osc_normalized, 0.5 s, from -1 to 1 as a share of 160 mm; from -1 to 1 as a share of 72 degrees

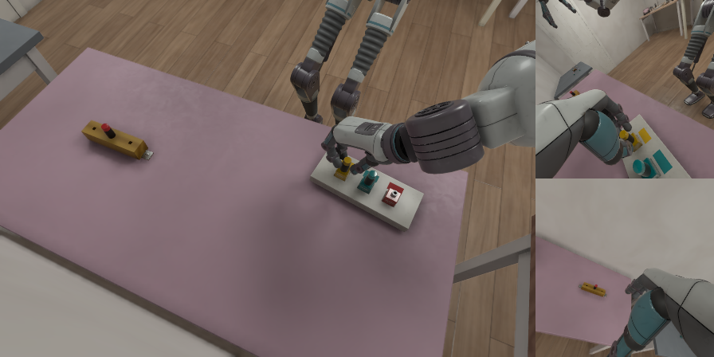R 626 -309 408, 0 0 -100, 100 0 0, 119, tips 21 -14 152, 30 130 154, 6 130 155. L 643 323 79, -1 0 -100, 8 100 0, 17, tips 22 -39 153, 34 -78 154, 9 -75 154. Camera 1023 396 648, -37 -29 -88, -60 80 -1

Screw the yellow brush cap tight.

[0.000, 0.000, 0.000, 0.000, 0.000, 0.000, -1.00, 0.000, 0.000, 0.000, 0.000, 0.000, 0.000, 0.000, 0.000, 0.000, -0.010, -0.003, 0.018, 0.003, -0.002, 0.531, 0.61, -0.001, -0.007, 0.000, -0.002, 0.004, 0.000, 0.000, 0.002, 0.000]
